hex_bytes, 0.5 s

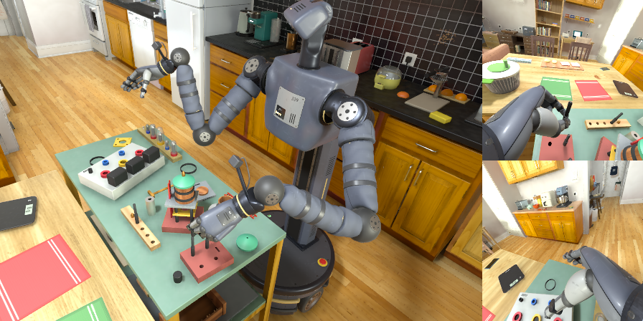R -388 506 1170, -47 68 -56, -77 0 64, 96, tips 15 -12 123, 21 106 124, 4 106 125, -13 107 122, -28 104 102. L -87 618 595, -57 71 43, 60 0 80, 0, tips 15 -38 124, 16 -59 125, 7 -45 62, -10 -42 56, -22 -42 51. Base. Camera 1547, 3 57 82, 100 -6 0

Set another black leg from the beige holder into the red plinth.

800800800800800800000800800800800800800800800800800800800800800800431816A2D87780778EFFF800800800800800800800800800800800800800800800800800800
